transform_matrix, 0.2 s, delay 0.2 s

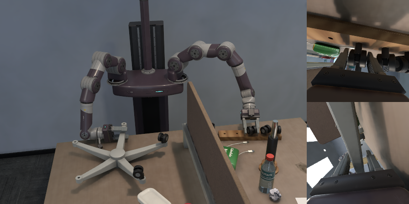R 416 -117 60, 6 100 1, -21 2 -98, 50. L 428 568 55, 77 -2 -64, 3 100 1, 55. Base. Camera 2007 120 1146, -87 -4 -49, -2 100 -5
right matrix: 0.976 -0.210 0.062 0.416 -0.060 0.018 0.998 -0.117 -0.211 -0.977 0.005 0.060; gripper: 0.050
left matrix: -0.643 0.032 0.765 0.428 0.025 0.999 -0.021 0.568 -0.766 0.006 -0.643 0.055; gripper: 0.055
base: 0.000 0.000 0.000

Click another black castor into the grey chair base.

right matrix: 0.975 -0.211 0.062 0.416 -0.060 0.015 0.998 -0.117 -0.212 -0.977 0.002 0.061; gripper: 0.020
left matrix: -0.644 0.032 0.764 0.428 0.024 0.999 -0.022 0.568 -0.764 0.004 -0.645 0.055; gripper: 0.042
